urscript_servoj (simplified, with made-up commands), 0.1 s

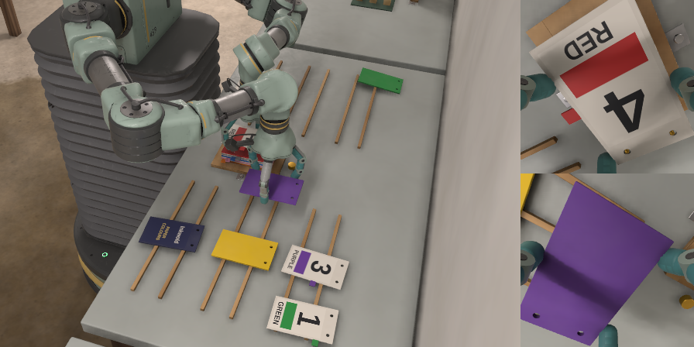R joints 91 51 -93 106 -124 105 110, 485 -275 93, 1 0 -100, -2 100 0, 94, tips 0 -63 147, 45 27 147, -44 26 146. L joints 77 -9 -81 88 -147 125 142, 395 -149 74, -1 0 -100, -1 100 0, 97, tips 0 62 147, 46 -27 147, -46 -27 147. Torso joints 269. Base. Camera 717 -1149 968, -21 69 -69, 95 30 2
right: servoj([1.5834, 0.8917, -1.6286, 1.8428, -2.1610, 1.8321, 1.9241])
right: rq_move(86)
right: set_thumb([0.000, -0.063, 0.147])
right: set_index([0.045, 0.027, 0.147])
right: set_middle([-0.044, 0.026, 0.146])
left: servoj([1.3439, -0.1601, -1.4114, 1.5387, -2.5621, 2.1801, 2.4756])
left: rq_move(82)
left: set_thumb([0.000, 0.062, 0.147])
left: set_index([0.046, -0.027, 0.147])
left: set_middle([-0.046, -0.027, 0.147])
set_torso([0.269])
set_base([0.000, 0.000, 0.0000])

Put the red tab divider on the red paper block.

right: rq_move(92)
right: set_thumb([0.000, -0.059, 0.147])
right: set_index([0.045, 0.026, 0.147])
right: set_middle([-0.043, 0.023, 0.146])
left: servoj([1.3337, -0.1600, -1.4172, 1.5330, -2.5677, 2.1707, 2.4755])
left: rq_move(86)
left: set_thumb([0.000, 0.060, 0.147])
left: set_index([0.046, -0.026, 0.147])
left: set_middle([-0.046, -0.026, 0.147])
set_base([0.000, 0.000, 0.0002])
